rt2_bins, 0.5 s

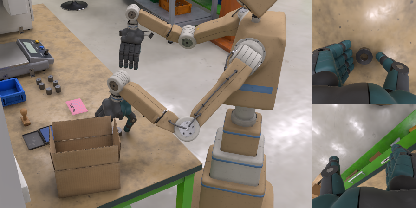R 661 -242 66, 0 0 -100, 0 100 0, 156, tips 0 -96 181, 43 93 184, 14 93 184, -14 93 184, -43 93 184. L 550 377 30, 12 -10 -99, -85 -53 -5, 73, tips 0 52 180, 43 -48 184, 14 -48 184, -14 -48 184, -43 -48 184. Camera 50 1686 1089, 20 -81 -55, -97 -25 2

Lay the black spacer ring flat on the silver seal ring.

0 128 128 128 128 128 128 0 128 128 128 128 128 128 128 128 128 128 128 128 128 128 128 128 128 129 128 128 128 172 128 122 127 128 132 128 128 132 128 128 132 128 128 132 128
